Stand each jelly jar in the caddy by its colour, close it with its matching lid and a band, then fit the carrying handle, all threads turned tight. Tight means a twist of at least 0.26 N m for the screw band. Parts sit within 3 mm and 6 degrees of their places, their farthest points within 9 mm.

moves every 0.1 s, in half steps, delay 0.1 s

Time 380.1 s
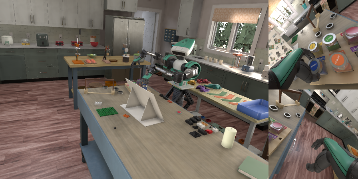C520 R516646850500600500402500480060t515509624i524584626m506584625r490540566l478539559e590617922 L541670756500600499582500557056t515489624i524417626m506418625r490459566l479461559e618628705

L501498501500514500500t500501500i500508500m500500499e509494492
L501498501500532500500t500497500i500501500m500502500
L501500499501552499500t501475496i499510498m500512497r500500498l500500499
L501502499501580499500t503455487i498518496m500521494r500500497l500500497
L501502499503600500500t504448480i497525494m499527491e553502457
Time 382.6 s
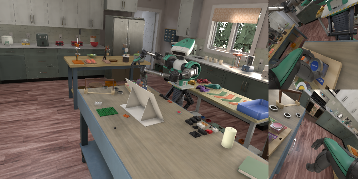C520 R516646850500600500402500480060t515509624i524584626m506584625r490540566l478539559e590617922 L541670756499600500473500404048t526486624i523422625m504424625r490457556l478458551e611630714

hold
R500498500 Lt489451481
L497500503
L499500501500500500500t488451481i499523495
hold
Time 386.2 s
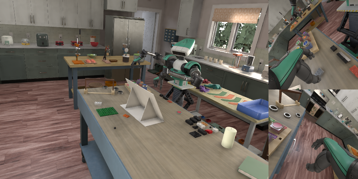C520 R516646850500600500402500480060t515509624i524584626m506584625r490540566l478539559e590617922 L573658703499600500542501409069t515495624i524412626m506411626r490459565l479461559e661629684

L561500402499470499500
L561504402500468500500
L561510402500468500500
L559522403500468500500
L557532406499468499500
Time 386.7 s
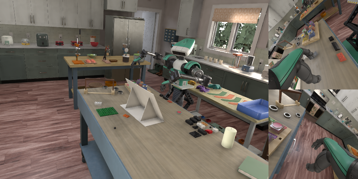C520 R516646850500600500402500480060t515509624i524584626m506584625r490540566l478539559e590617922 L588660678500600500565500424069t515495624i524412626m506411626r490459565l479461559e679625684

L557542409499468499500
L554548412500468500500
L555552413500468500500
L554554415499468499500
L552556416499468499500
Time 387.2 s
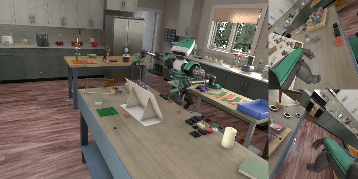C520 R516646850500600500402500480060t515509624i524584626m506584625r490540566l478539559e590617922 L602670655500600501584501446069t515495624i524412626m506411626r490459565l479461559e689624685

L545556426500472500500
L535548447500482500500
L520536469499490499500
L509520486
hold
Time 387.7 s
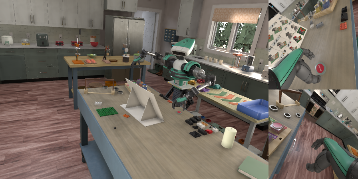C520 R516646850500600500402500480060t515509624i524584626m506584625r490540566l478539559e590617922 L612683638500600501593500464069t515495624i524412626m506411626r490459565l479461559e690625686

hold
hold
hold
Re496516499 L506514506499498501500e513508502
L510530510t500496500i500502500m500503500
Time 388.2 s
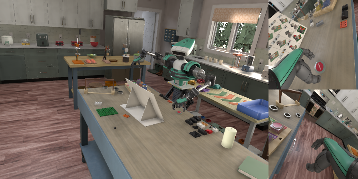C520 R516646850500600500402500480060t515509624i524584626m506584625r490540566l478539559e590617922 L613684638500600500593500464069t515495624i524412626m506411626r490459565l479461559e690625686

L508536509t500491500i500508500m500508500
L503522503t500487500i500511500m500512500
L501518501t500489500i500511500m500512500
Lt500496500i500501500m500502499
Lt501490499i500503500m500503499r500500499l500500499
